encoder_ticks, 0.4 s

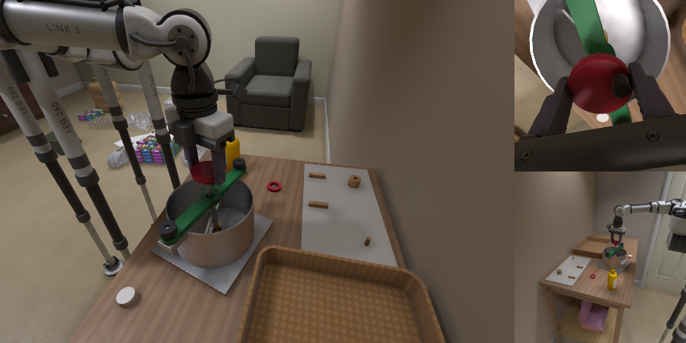R joints 81 105 -89 119 104 -84 131, 634 -148 193, 0 0 -100, 100 -7 0, 56. Torso joints 623. Base. Camera 901 -421 463, -40 70 -59, 87 50 0
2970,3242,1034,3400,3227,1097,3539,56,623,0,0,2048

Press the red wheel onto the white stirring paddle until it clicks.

2970,3237,1024,3401,3221,1099,3540,46,621,0,0,2048
